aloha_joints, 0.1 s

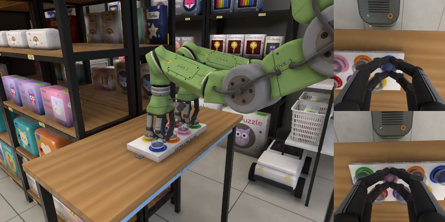R joints -25 -27 75 56 132 131 67, 423 -38 75, 0 0 -100, -1 100 0, 0, tips 18 -5 146, 18 8 146, -18 6 145, -18 -7 145. L joints -12 -38 83 57 44 -126 -34, 422 124 72, 1 0 -100, 0 100 0, 0, tips 19 6 146, 18 -7 146, -18 -7 145, -18 6 145. Torso joints 758. Base. Camera -18 649 403, 59 -74 -33, -79 -62 -2
[-0.213, -0.660, 1.441, 0.993, 0.773, -2.195, -0.587, 0.00, 0.019, 0.006, 0.146, 0.018, -0.007, 0.146, -0.018, -0.007, 0.145, -0.018, 0.006, 0.145, -0.435, -0.467, 1.306, 0.973, 2.311, 2.283, 1.169, 0.00, 0.018, -0.005, 0.146, 0.018, 0.008, 0.146, -0.018, 0.006, 0.145, -0.018, -0.007, 0.145, 0.758, 0.000, 0.000, 0.000]

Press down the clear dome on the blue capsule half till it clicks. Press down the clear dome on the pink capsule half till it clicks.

[-0.209, -0.632, 1.382, 0.978, 0.743, -2.142, -0.622, 0.00, 0.019, 0.004, 0.144, 0.018, -0.003, 0.145, -0.018, -0.002, 0.144, -0.018, 0.003, 0.144, -0.366, -0.509, 1.345, 0.985, 2.298, 2.305, 1.085, 0.00, 0.018, -0.003, 0.144, 0.018, 0.004, 0.145, -0.018, 0.003, 0.144, -0.018, -0.003, 0.144, 0.757, 0.000, 0.000, 0.000]
